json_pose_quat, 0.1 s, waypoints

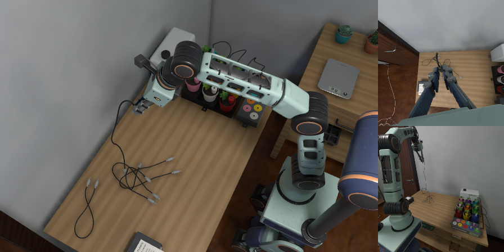R 565 164 623, 49 14 -86, 24 -97 -2, 12. Base. Camera 179 608 1511, 22 -44 -87, -89 -46 0
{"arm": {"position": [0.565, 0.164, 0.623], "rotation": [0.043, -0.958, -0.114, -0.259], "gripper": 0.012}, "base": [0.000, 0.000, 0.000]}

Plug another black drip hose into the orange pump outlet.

{"arm": {"position": [0.563, 0.165, 0.654], "rotation": [0.045, -0.950, -0.114, -0.286], "gripper": 0.000}}
